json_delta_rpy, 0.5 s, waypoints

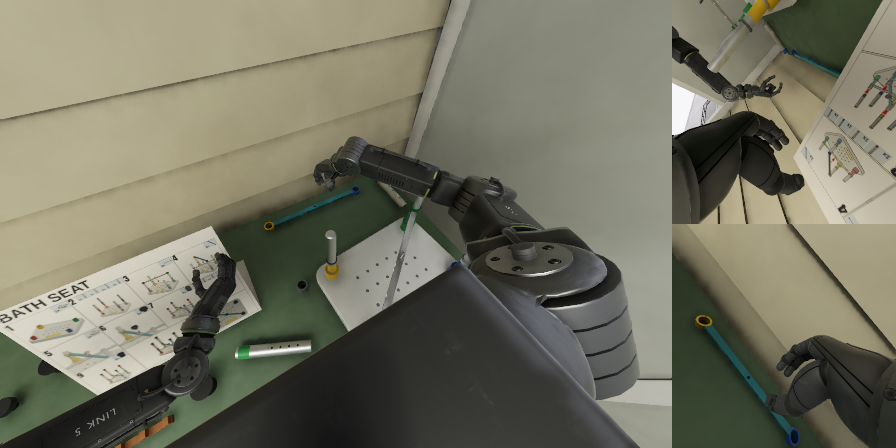R 582 -258 184, 4 -1 -100, 97 23 4, 33, tips 13 16 104, 20 61 105, 5 62 105, -8 34 55, -18 33 50. L 438 113 236, 99 13 4, -14 99 2, 42, tips 13 -12 104, 18 -67 105, 4 -67 105, -10 -67 102, -23 -68 92. Base. Camera 116 -36 712, 49 -28 -82, -49 -87 0

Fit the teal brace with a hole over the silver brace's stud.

{"right": {"position": {"x": 66.7, "y": 21.7, "z": -126.1}, "rotation": {"roll": 0.4, "pitch": 2.3, "yaw": -13.6}, "grip": 0.45, "thumb": {"thumb_x": 0.0, "thumb_y": -1.6, "thumb_z": 0.5}, "index": {"index_x": 0.0, "index_y": 1.2, "index_z": 0.5}, "middle": {"middle_x": 0.0, "middle_y": 2.4, "middle_z": 0.3}, "ring": {"ring_x": 0.0, "ring_y": 0.2, "ring_z": -0.1}, "little": {"little_x": 0.0, "little_y": -0.3, "little_z": 0.4}}, "left": {"position": {"x": 0.1, "y": 0.3, "z": -0.1}, "rotation": {"roll": 0.0, "pitch": -0.1, "yaw": 0.0}, "grip": 0.54, "thumb": {"thumb_x": 0.1, "thumb_y": -0.1, "thumb_z": 0.0}, "index": {"index_x": -0.1, "index_y": -0.1, "index_z": 0.0}, "middle": {"middle_x": 0.1, "middle_y": -0.3, "middle_z": -0.2}, "ring": {"ring_x": 0.0, "ring_y": -0.1, "ring_z": -0.2}, "little": {"little_x": -0.1, "little_y": -0.1, "little_z": 0.0}}}
